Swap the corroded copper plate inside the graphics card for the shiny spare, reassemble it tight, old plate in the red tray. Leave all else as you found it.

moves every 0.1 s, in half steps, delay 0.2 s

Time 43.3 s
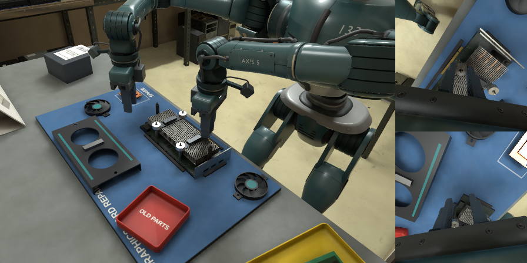C538 R461612418500600500512500599031e475556492 L513618401500600501466501406022e569546354

L500498500500378500500
L500498500500378500500e500474514
L500498500498376500500
L500498500498374500500
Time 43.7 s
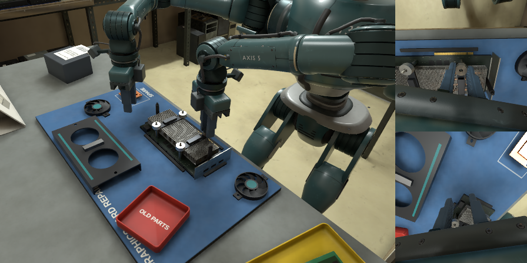C538 R461612418500600500512500599031e475556492 L513618401500600501552501415022e569542355

L500498500500378500500e502472518
L500498500500384500500
L500494498500424500500
L500490500
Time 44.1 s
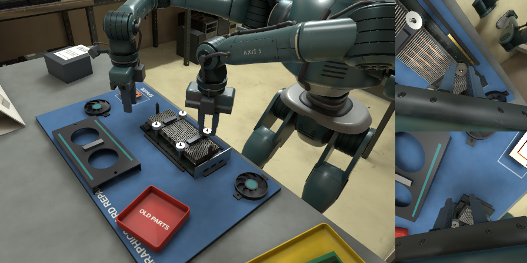C538 R461613418500600500512500599031e475556492 L513617402500600501599501487022e570536359

L500492500500496500500
L500496500
hold
hold
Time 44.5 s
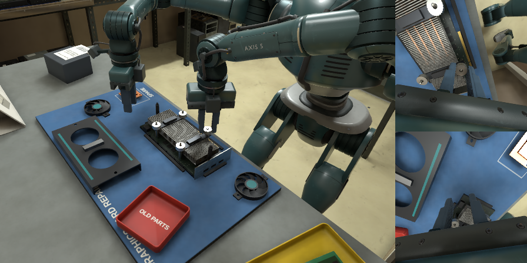C538 R461612418500600500512500599031e475556492 L513616402500600501600500510022e570533360

R510500494 L500494500
R522500488 L500488500
R540500476 L500480500
R556500465 L500474498500502500500
R566500459 L502464484500516500500
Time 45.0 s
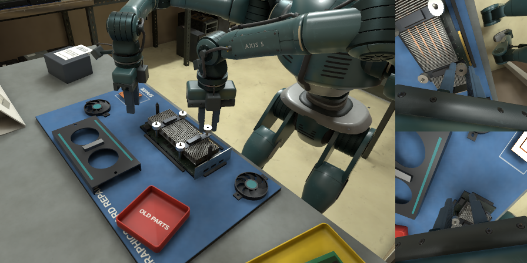C538 R464612417500600500512500599031e475556491 L513614401500600501600500510022e570533360

R564500461 L506460462500532500500e524486474
R548500470 L509466426500548500500e538494454
R530500482500500500500 L513478394500558500500e547508436
R514500492 L517510380500562498500e545528430
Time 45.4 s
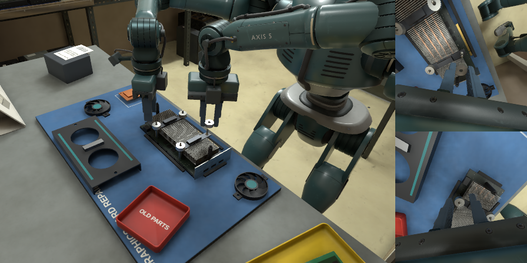C538 R477612408500600500512500599031e475555484 L513607396499600500600501494022e573530357

L515538384500562498500e539540436
L511562406500562498500e526548452
L507570430498562500500
L506558458498556500500
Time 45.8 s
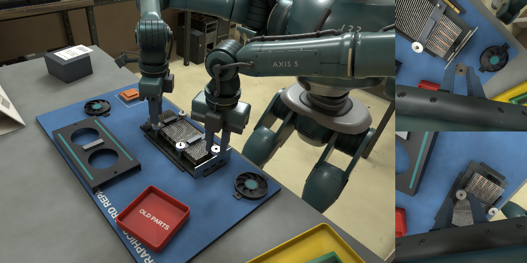C538 R480612407500600500512500599031e475555481 L516610372500600501588500452022e583535343

L504538478500544500500
L500516492500524500500
hold
L500500502
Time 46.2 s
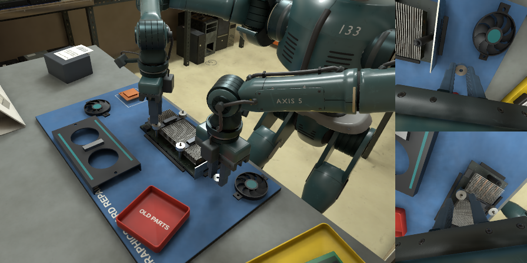C538 R479612407500600500512500599031e475555481 L517621363500600500565500424022e585544338

hold
R500502500 L500502500
R500508500500500502500 L500506500
R498516500 L500514500
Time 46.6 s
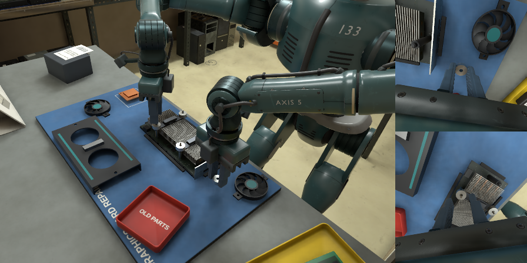C538 R479612407500600500512500599031e475555481 L517621363500600500564500423022e585544338

R498524500 L500524500
R498528500 L500530500
R500526500 L500526500
R500518500500500500469 L500520500500500502510
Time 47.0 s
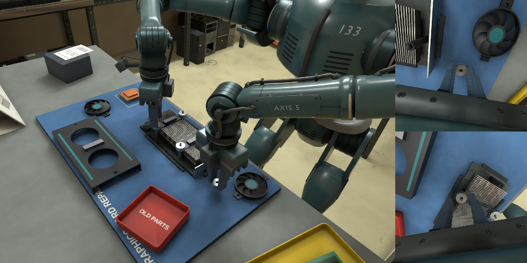C538 R479616407499600500512501599031e474556481 L517625363500600500564500423022e584546338

R500510500 L500510500500500502505
L502504500500500500500
hold
R500500500500492500500
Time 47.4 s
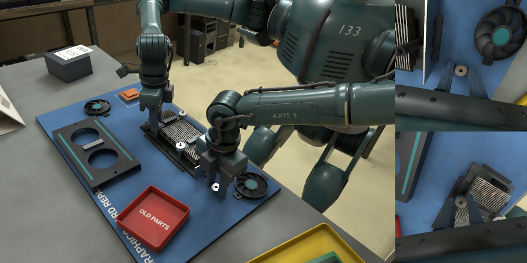C538 R479619407499600500512500599022e474558481 L517628363499600500564500423027e584548337

R500500500500452500500e500496500
R500500500500408500500
R500500500500384500500
R500500500502380500500
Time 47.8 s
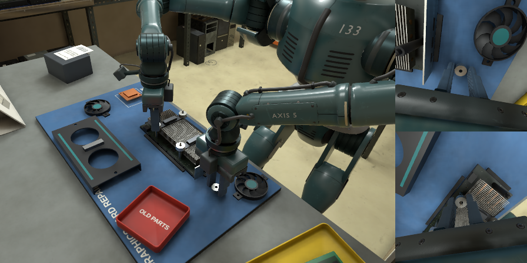C538 R479619407499600500489500599021e474558481 L517628363500600500564500423027e584548337

R500500500502380500500e500500500
R500500500500382500500
R500500500500380500500
R500500500500378500500e500498502
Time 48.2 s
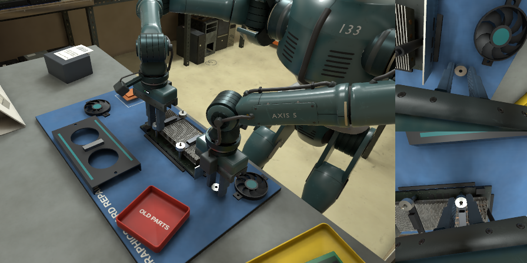C538 R479619407499600500418499557021e474558481 L517629363500600500564500423027e583548337

R500500500500380500500
R498500500500382500500
R498500500500380500500
R498500500500380500500
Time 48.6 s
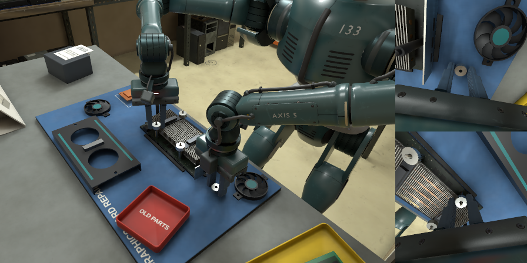C538 R479619406499600500401499483021e474558481 L517629363500600500564500423027e584548337

R498500500500382500500e500498502
R498500500500382500500
R498500500500380500500
R498500500500380500500
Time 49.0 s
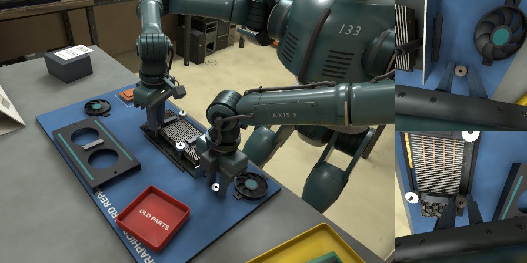C538 R479619407499600500459499409021e474559481 L517628363500600500564500423027e584548337

R498500500500380500500e500498500
R498500500500382500500
R498500498500380500500
R498500498500380500500
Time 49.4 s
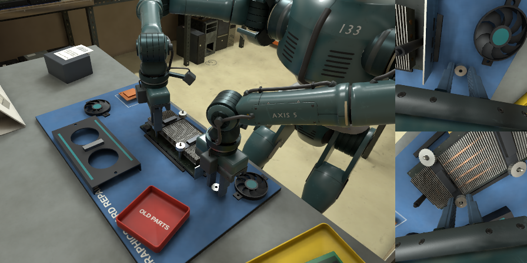C538 R479619407500600500543500410021e474559481 L517628363500600500564500423027e584548337

R498500498500380500500e500500502
R498500498498388500500
R498500498498430500500
R498500498500474500510
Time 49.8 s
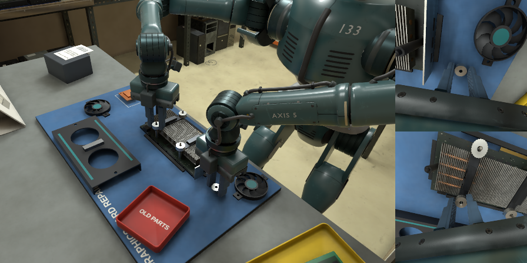C538 R479619407499600500594501465021e474560481 L517629363500600500564500423027e583548337

R498500498500494500505
hold
hold
R502498500500510500508
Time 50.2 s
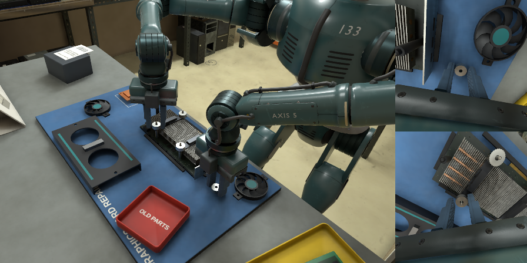C538 R479619407499600500600501497026e474560481 L517629363500600500564500423027e584548337

R502496500500550500500
R500492500500592500500e500492502
R500490500500614500500e500490502
R500492500500620502500e500492502
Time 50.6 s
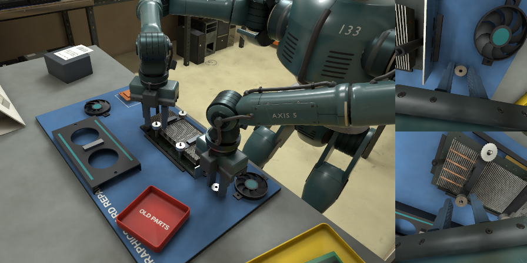C538 R479619407499600500598501482034e474560481 L517629363500600500564500423027e584548337

R500496500500620500500e502492500
R500498500500618500500 Le500500502
R500498500500620500500
R500498500500620500500
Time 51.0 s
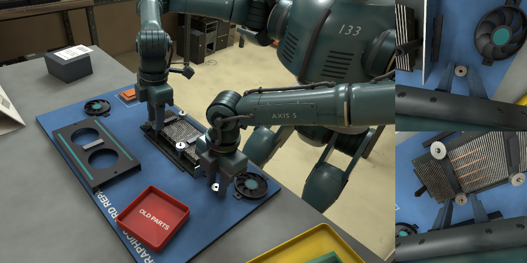C538 R479617407499600500552500414034e474558481 L517629363500600500564500423027e584548337

R500504500500620500500
R500500500500620500500
R500500500500620500500
R500500500500620500500
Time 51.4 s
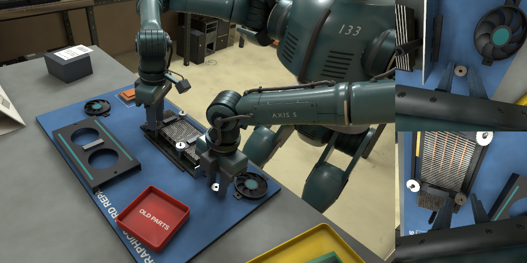C538 R479617407499600500458500409034e474557481 L517629363500600500564500423027e583548337

R500500500500620502500
R500500500500622502500
R500500500500620500500
R500500500500620500500e500496502
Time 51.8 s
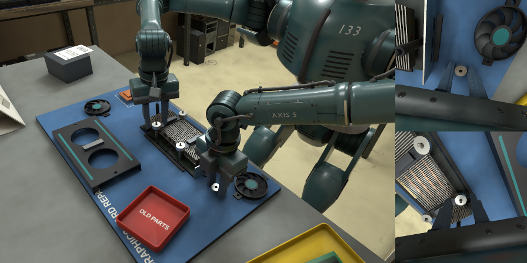C538 R479617407499600500403499474034e474557481 L517629363500600500564500423027e583548337

R500500500500620500500
R500500500500620500500
R500504500500618500500e500496502
R500508500500618500500
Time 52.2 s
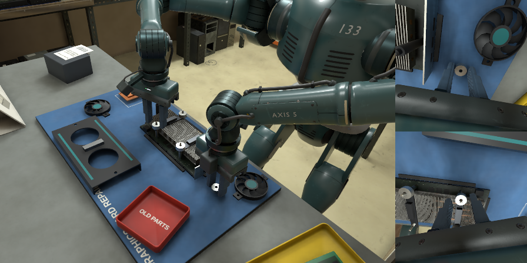C538 R479617407499600500419499558034e474557481 L517628363500600500564500423027e583548337

R500508500500620502500
R500510500500612502466
R500506500500570500500
R500502500500528500500
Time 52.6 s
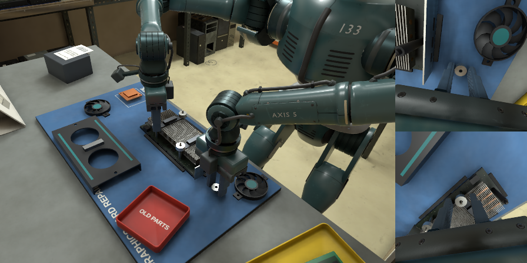C538 R479619407499600500491500600034e474557481 L517629363500600500564500423027e583548337

hold
R500500500500500500500
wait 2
R500500500500450500500e500496502 L500488500
R500500500500402500500 L500476500500504500504
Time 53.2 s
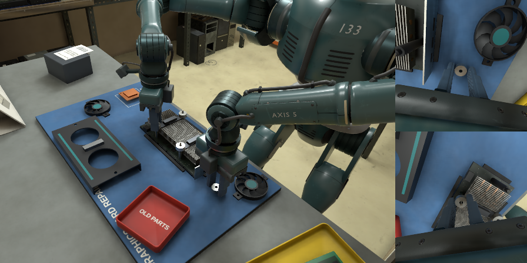C538 R479619407499600500513500599022e474557481 L517629363500600500564500423027e583548337

R500498500500384500500 L500478500500530500500
R500498500500380500500e500502502 L500488500500560500500
R500498500500378500500 L500490500500590500500
R500498500500380500500 L498486502500606498500e502508498
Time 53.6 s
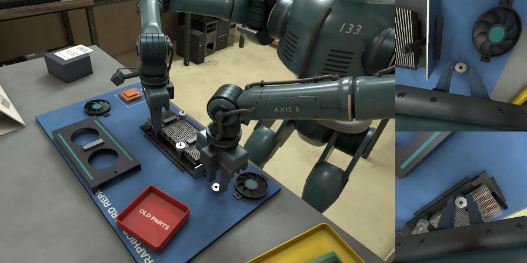C538 R479619407499600500459500591022e474557481 L517625363500600500557500418031e584546337

R500498500500382500500e500498498 L498486502500614498500e500504500
R500498500502382500500 L498484502500616500500e502504498
R500498500502380500500 L498484502500618500500e504506496
R498498500500380500500 L498486504500618498500e500508498
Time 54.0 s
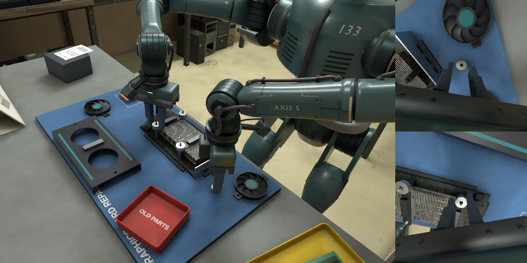C538 R479619407499600499407499537022e474558481 L517623364500600500499500400031e585548337

R498498500500380500500 L496486504502618498500e498506500
R498498500500382500500 L496486504502616500500e498504500
R498498500500380500500 L496484504500618500500e498504500
R498498500500382500500 L496484504500616500500e498506500
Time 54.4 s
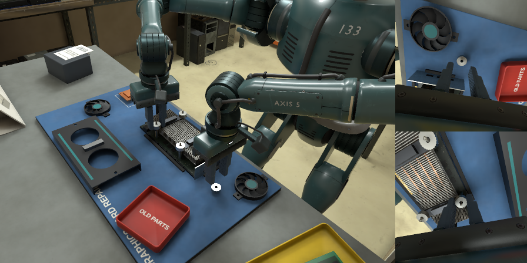C538 R479619407499600500412499452022e474558481 L516620364500600500423500436031e585549336

R498498500500382500500 L496484506500616500500e498506500
R498498500500380500500 L496486504500618500500e498504500
R498498500500380500500 L496486504500618500500e498504500
R498498500502380500500 L496486504500618498500e496504502
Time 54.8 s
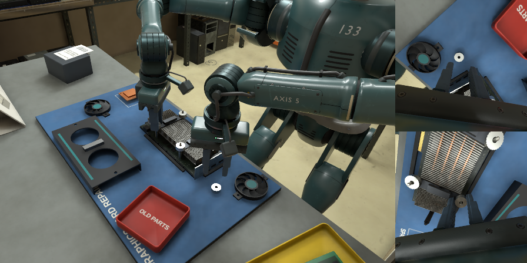C538 R479619407499600500490499400022e474559481 L516616365500600500403500526031e585550336

R498498498500380500500 L498486504500618498500e496504502
R498498498500380500500 L498488504502616498500e500504500
R498498498500382500500 L498492502502598500500e498506500
R498498498500388500500 L498496500500578500500e500502500
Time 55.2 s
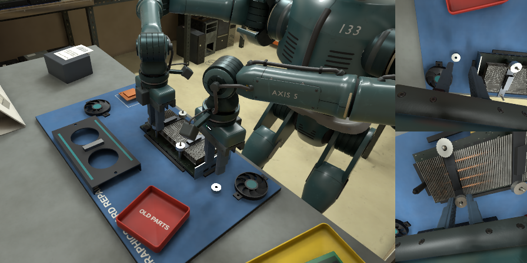C538 R479619407499600500562500422022e474559481 L515613366500600500447500585031e584551336

R498498498500428500500 L500498500500544500500
R498498498500472500510 L500498500500516500500
R498498498500496500505
R500500500500510500507
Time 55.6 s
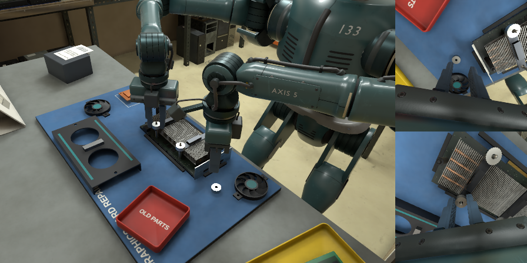C538 R479619407499600500600501491022e474559481 L515612366500600500510500599031e584552336

R502498500500550500500
R502494500500592500500
R502490500500614500500e500492504
R500490500500618500500e500490504
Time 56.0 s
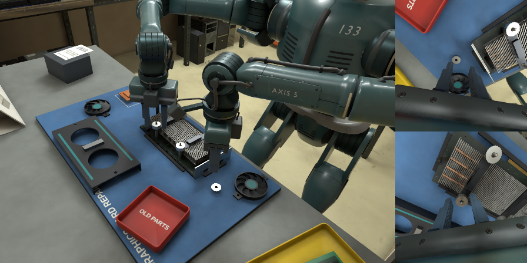C538 R479619407499600500598501482034e474559481 L515611366500600500513500599031e584552336

R500494500500620500500e500492502
R500500500500622500500
R500500500500622502500
R500500500500620502500e502492498
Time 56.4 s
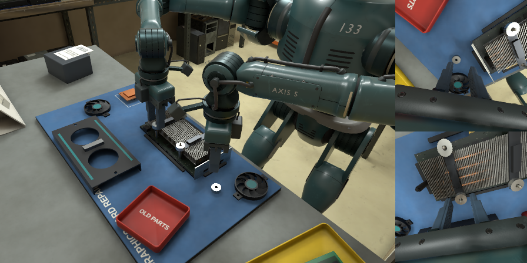C538 R479617407499600500552500415034e474558481 L515611366500600500513500599031e584551336

R500500500500618500500
R500500500500620500500
R500498500500622500500
R500500500500620500500
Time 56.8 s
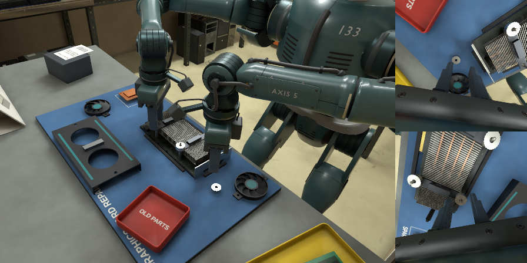C538 R479617407499600500468500405034e474557481 L515612366500600500513500599031e584552336

R500500500500620500500
R500502500500618500500e500492502
R500500500500620500500
R500500500500620502500
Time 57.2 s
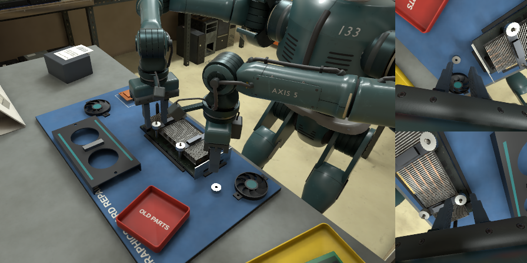C538 R479617407499600500407499464034e474557481 L515611366500600500513500599031e584552336

R500500500500618502500
R500500500500618500500
R500504500498620500500e500498504
R500508500500620500500
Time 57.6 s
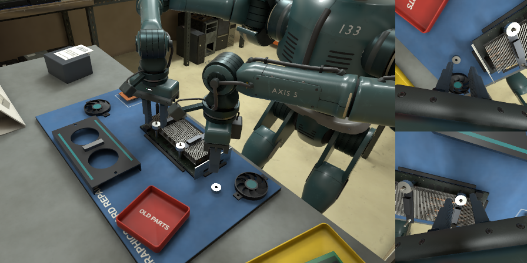C538 R479617407499600500412499548034e474556481 L515611366500600500513500599031e584552336

R500508500500620500500
R500510500500612500466e500498500
R500506500500570500500e500496502
R500502500500528500500
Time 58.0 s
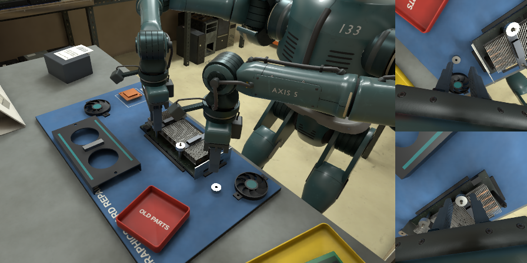C538 R479618407499600500481500598034e474556481 L515611366500600500513500599031e584551336

R500500500
hold
hold
hold
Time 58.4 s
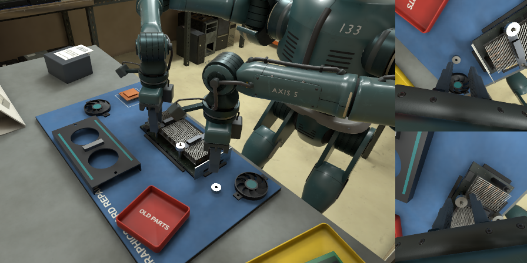C538 R479619407499600500513500599029e474556481 L515611366500600500513500599031e584551336

hold
R500500500500492500500
R500500500500450500500
R500500500500406500500
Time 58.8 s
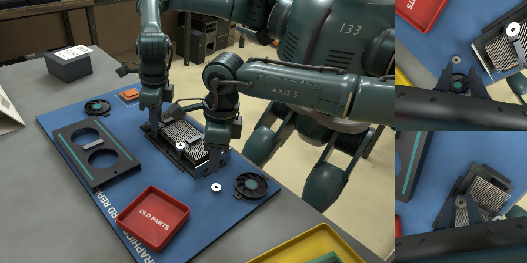C538 R479619407499600500513500599021e474556481 L515611366500600500513500599031e584551336

R500500500500386500500
R500498500500380500500e500500502
R500498500500382500500
R500498500500380500500
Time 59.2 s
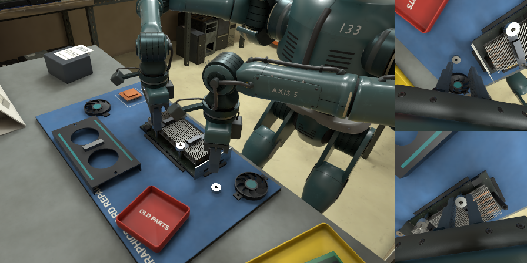C538 R479619407499600500458500591021e474557481 L515611366500600500513500599031e584551336

R500498500500380500500e500500502
R500498500500380500500
R500498500500380500500
R498498500500380500500
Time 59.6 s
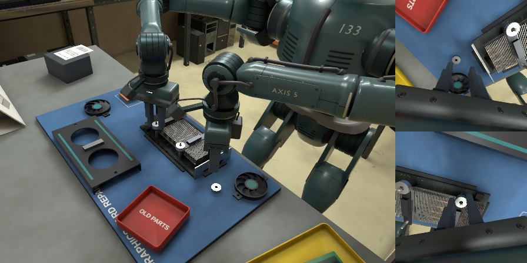C538 R479619407499600500407499537021e474557481 L515611366500600500513500599031e584551336

R498498500500380500500e500500502
R498498500500380500500
R498498500500380500500
R498498500500380500500e500500500
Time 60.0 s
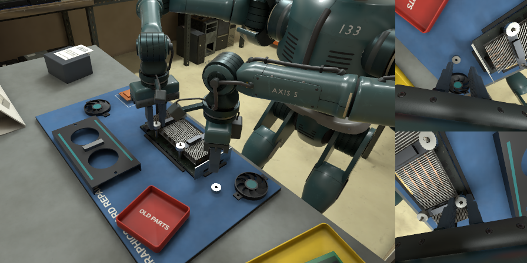C538 R479619407499600500412499453021e474558481 L515611366500600500513500599031e584552336

R498498500500380500500
R498498500500382500500
R498498500500380500500e500500500
R498498500500380500500
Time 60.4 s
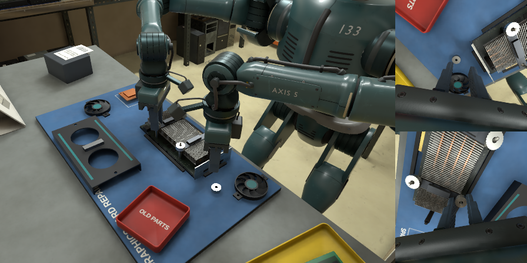C538 R479619407499600500490500401021e474558481 L515611366500600500513500599031e584551336

R498498500500378500500
R498498498500380500500e500498500
R498498498500380500500
R498498498500386500500
